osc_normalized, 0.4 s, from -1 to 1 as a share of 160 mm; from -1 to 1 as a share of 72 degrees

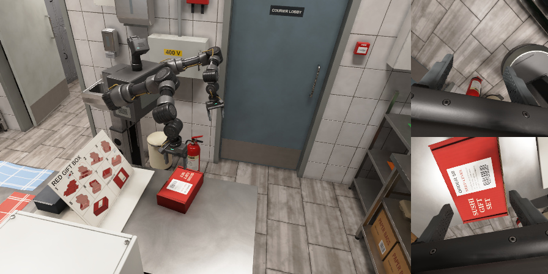R 558 -424 1090, 3 0 -100, -100 -2 -3, 90. L 526 180 1033, 21 -4 -98, -73 -67 -13, 80. Base. Camera 1067 -1271 1930, -32 76 -57, 91 41 4

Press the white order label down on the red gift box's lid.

done
